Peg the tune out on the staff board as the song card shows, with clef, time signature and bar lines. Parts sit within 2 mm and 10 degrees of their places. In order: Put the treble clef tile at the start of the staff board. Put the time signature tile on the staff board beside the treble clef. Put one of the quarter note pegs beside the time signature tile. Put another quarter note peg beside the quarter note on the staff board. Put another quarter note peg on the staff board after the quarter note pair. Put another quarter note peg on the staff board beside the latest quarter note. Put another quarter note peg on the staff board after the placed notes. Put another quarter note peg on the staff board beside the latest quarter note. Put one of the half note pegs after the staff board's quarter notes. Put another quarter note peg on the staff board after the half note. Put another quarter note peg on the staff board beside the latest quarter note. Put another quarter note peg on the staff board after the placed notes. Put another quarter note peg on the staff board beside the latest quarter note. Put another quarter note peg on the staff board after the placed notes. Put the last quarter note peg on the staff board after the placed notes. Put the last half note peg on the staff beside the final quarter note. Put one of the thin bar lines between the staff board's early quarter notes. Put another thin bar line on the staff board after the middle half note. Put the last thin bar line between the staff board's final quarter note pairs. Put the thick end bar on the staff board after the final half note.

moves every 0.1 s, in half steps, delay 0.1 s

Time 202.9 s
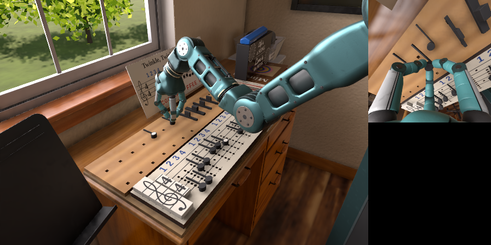C533 R489612439500600501594500465015t500484652i513508651m487508651e541578383

R615498522
R617500521500498500500
R615500522
R615500522
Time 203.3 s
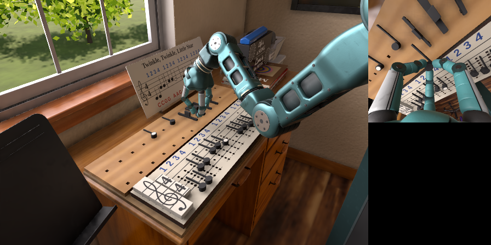C533 R512612443499600500594501465015t500484652i513508651m487508651e553583384

R615500522
R615500522
R615500522
R615500522
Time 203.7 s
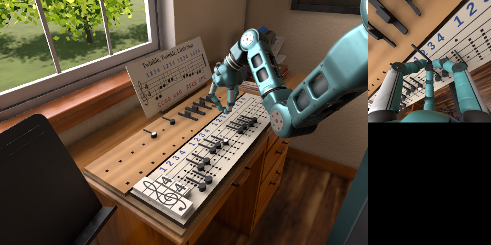C533 R536612448499600500594501466015t500484652i513508651m487508651e564585384

R615500522500498500500
R611502522
R601508520
R583514515
